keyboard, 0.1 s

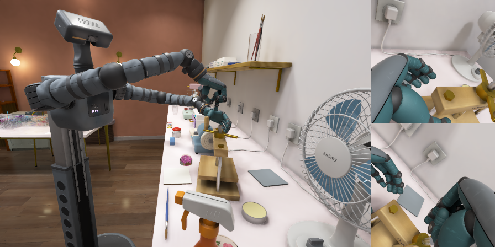R 124 123 705, 14 98 -11, 97 -11 22, 0, tips 21 44 80, 17 47 124, 6 44 74, -10 40 66, -22 38 60. L 149 218 779, -11 47 -88, -99 0 12, 67, tips 15 -6 124, 21 -88 126, 4 -88 125, -12 -88 122, -27 -87 110. Camera 412, 1 26 97, 100 -3 0

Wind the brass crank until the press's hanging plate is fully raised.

L> a1 f3 s8 x20 thumb 0 -2 0 index 0 2 0 middle 0 3 0 ring 0 3 0
